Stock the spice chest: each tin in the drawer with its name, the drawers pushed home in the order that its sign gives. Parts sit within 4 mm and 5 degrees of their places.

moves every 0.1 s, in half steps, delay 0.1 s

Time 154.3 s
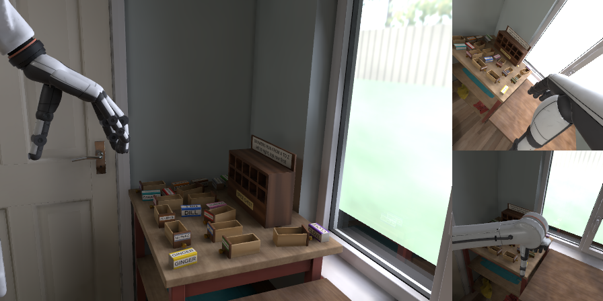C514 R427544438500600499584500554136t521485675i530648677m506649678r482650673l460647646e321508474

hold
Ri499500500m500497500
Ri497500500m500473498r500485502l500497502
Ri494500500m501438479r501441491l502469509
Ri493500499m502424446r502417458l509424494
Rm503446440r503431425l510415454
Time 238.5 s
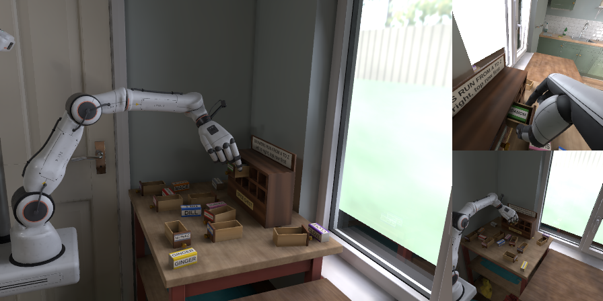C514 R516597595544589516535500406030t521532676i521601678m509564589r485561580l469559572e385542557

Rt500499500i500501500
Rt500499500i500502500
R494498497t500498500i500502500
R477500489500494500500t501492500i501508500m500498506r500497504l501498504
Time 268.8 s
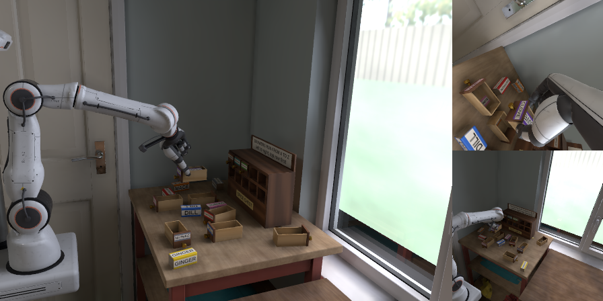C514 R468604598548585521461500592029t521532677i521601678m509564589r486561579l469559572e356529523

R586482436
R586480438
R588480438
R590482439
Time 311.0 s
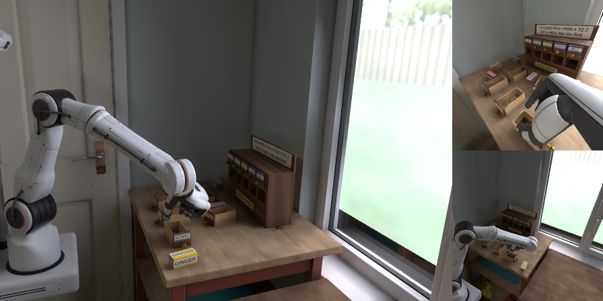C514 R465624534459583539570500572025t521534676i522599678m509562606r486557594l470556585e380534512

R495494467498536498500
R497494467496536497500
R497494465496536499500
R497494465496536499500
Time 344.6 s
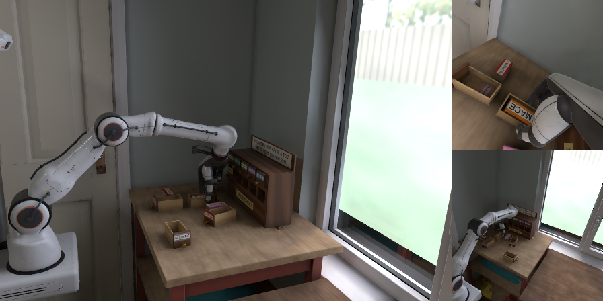C514 R487636608497599485467513594029t521531676i521601678m509561601r486557590l470556581e410556547

R498482498499504504500r500500496l501501497
R499478496500514502500i504473493m500500496r500501496l500501497
R497482495500526500500m500500496r500501496l500501497
R495486493500534500500
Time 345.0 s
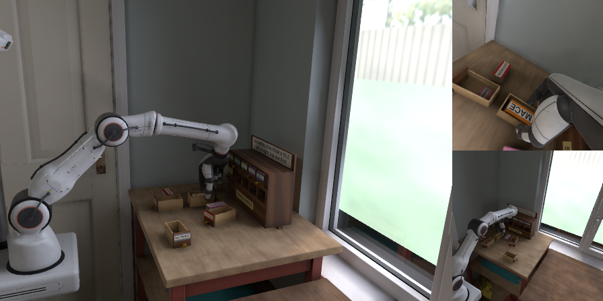C514 R487633608494599485474513596028t521532676i521601678m509562595r486557585l470558576e408554546

R495488493500536500500m500501496r499501496l500501497
R495488493500538498500
R495488493500538498500
R495488491502538498500m500502498r500502499l500501499
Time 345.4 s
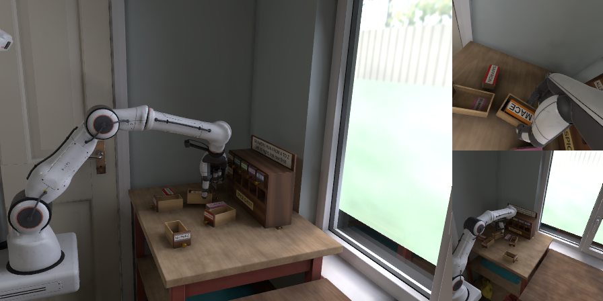C514 R486631607490599487498513599029t521532676i522601678m509562590r486558581l469559573e403549543

R493488491502536498500
R493488493500536498500
R495488493500536498500r499502499
R495490493500536500500
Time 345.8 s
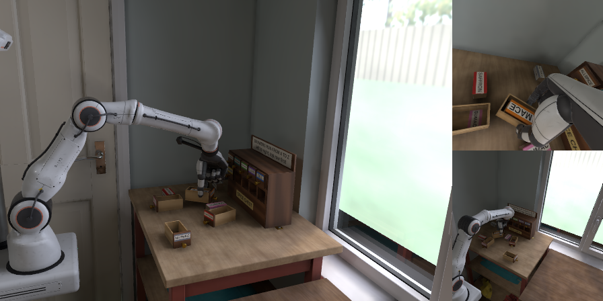C514 R485629606487599491530512595030t521532676i522601678m509564589r486560580l469560573e393541539

R493488493500536500500
R493488493498536498500
R493488491498536498500
R495488491500536498500
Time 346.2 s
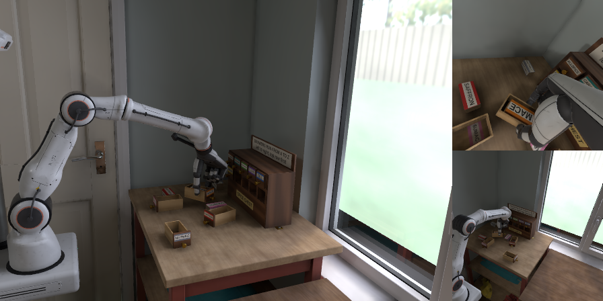C514 R484627605485599495556512582030t521532676i522601678m509564589r485561579l469560572e385537536

R495488493500538500500
R493488493500536500500
R495490493500536498500
R497488493498536498500
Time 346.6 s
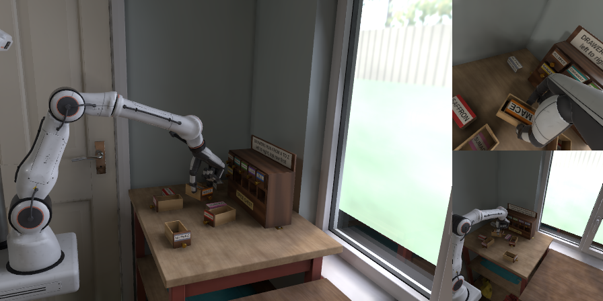C514 R483625604484599500574512566030t521532676i522601678m509564589r485561579l469560572e380535535

R499488494498536500500
R499488496500538500500
R501490496500538500500
R503488496498536500500
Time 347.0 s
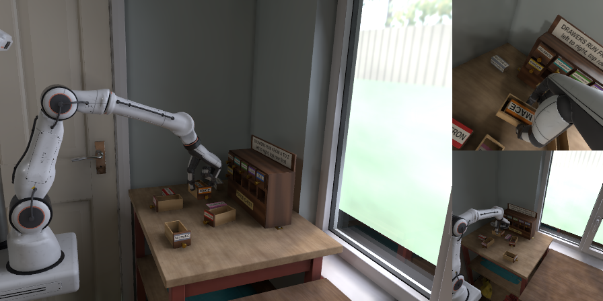C514 R483623603485599505590511542030t521532676i522601678m509564589r485561579l469560572e375533534

R505488497498536500500
R506490499498538500500t503527494
R508490499498538500500
R508490499498536500500
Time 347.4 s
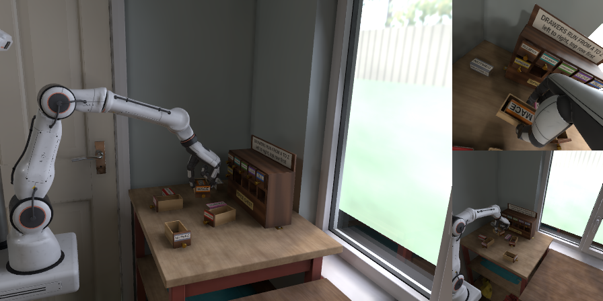C514 R484621603487599509598511515030t521532676i522601678m509564589r485561579l469560572e374533535

R510490500500536500500
R512488500500536500500
R512488500498536500500
R512490500498538500500
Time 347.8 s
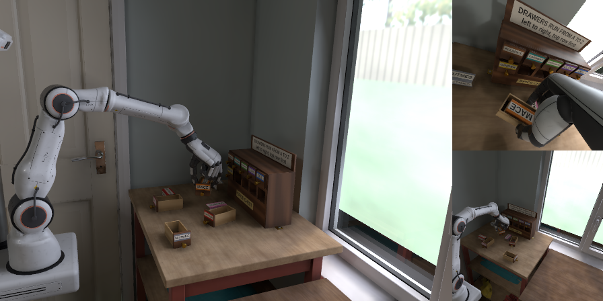C514 R487619603490599512598512487030t521532676i522601678m509564589r485561579l469560572e375534537

R512490500500538500500
R512490500500536502500
R512490500498536502500
R510490501498536500500
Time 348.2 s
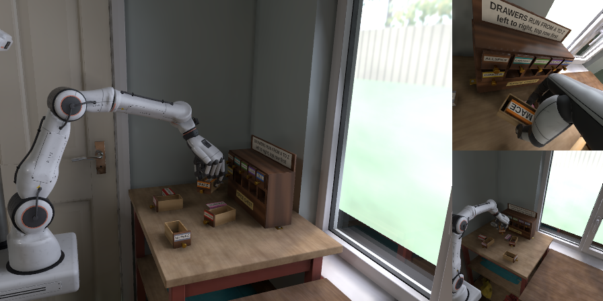C514 R490617604494599515589512456030t521532676i522601678m509564589r485561579l469560572e381537543

R510490501500536500500
R510490501500536500500
R512490502500536502500
R512490502500536502500
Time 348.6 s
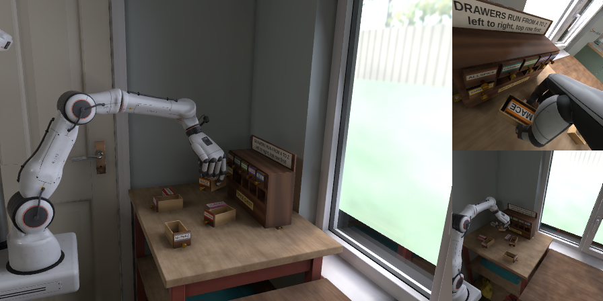C514 R493615604499599516575512435030t521532676i522601678m509564589r485561579l469560572e384540548

R514490502500536502500
R516492502498536500500
R519492505498536500500
R523492508500530502500
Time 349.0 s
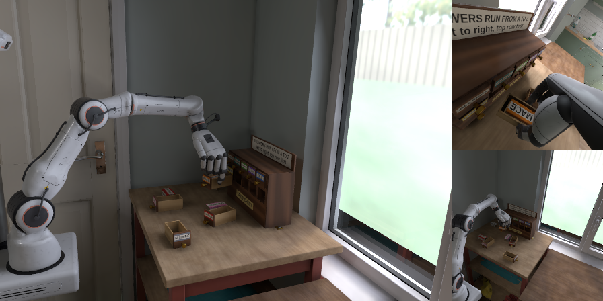C514 R497613605503599515554511417030t521532676i522601678m509564589r485561579l469560572e392546555

R529494508500522502500
R525496506500512500500
hold
hold
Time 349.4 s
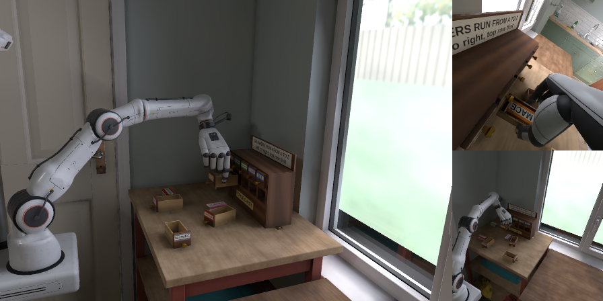C514 R503612607505599514538511408030t522532676i522601678m509564589r485561579l469560572e401556562

hold
hold
R481498491500500502500
R462498482497500506500
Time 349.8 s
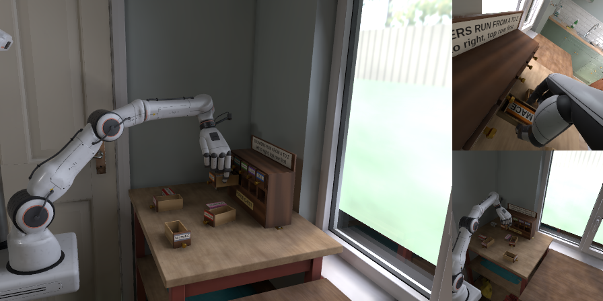C514 R502612607505599514538511408030t522532676i522601678m509564589r485561579l469560572e400555561

R451496478497500506500
R451498478497500506500
R464498484
R487498494
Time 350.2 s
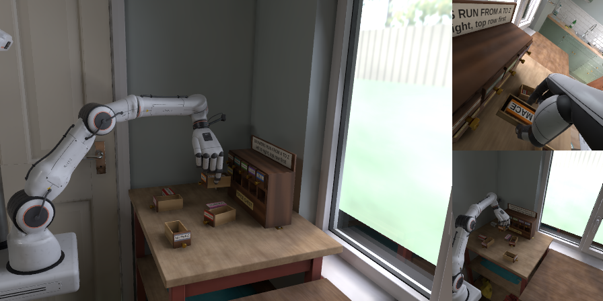C514 R492613603501599513538511408030t522532676i522601678m509564589r485561579l469560572e394548557

R522498513
R550498530
R522500513
R469498479
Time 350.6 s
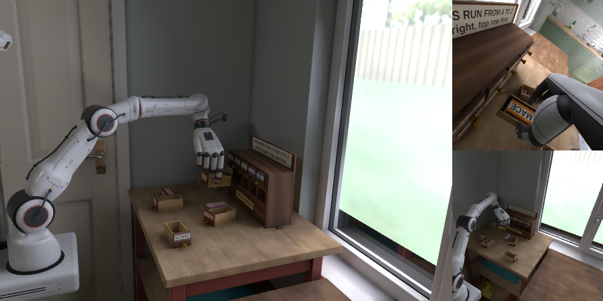C514 R497612606501599512538511408030t522532676i522601678m509564589r485561579l469560572e399554561

R452492469
R476494482
R514500502500500500500
R541500512500500498500
